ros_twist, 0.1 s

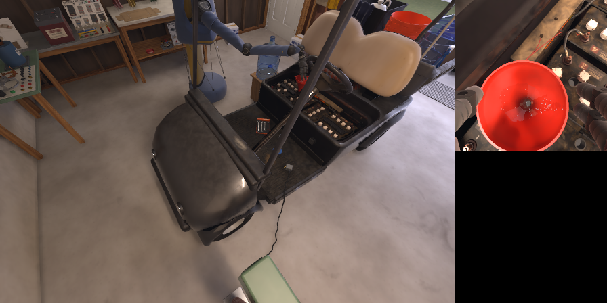R 1181 -472 709, 45 -12 -88, -26 -96 0, 123, tips 0 -75 178, 15 69 179, -15 70 179. Base. Camera 683 -2354 1822, -10 58 -81, 99 16 0

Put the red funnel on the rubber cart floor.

twist: {linear: {x: 0.000, y: 0.000, z: 0.000}, angular: {x: 0.01, y: 0.00, z: 0.09}}
gripper: {position: 0.132}
thumb: {thumb_x: 0.000, thumb_y: -0.060, thumb_z: 0.002}
index: {index_x: 0.000, index_y: 0.056, index_z: 0.003}
middle: {middle_x: 0.000, middle_y: 0.055, middle_z: 0.003}
cmd_vel: {linear: {x: 0.000, y: 0.000}, angular: {z: 0.00}}
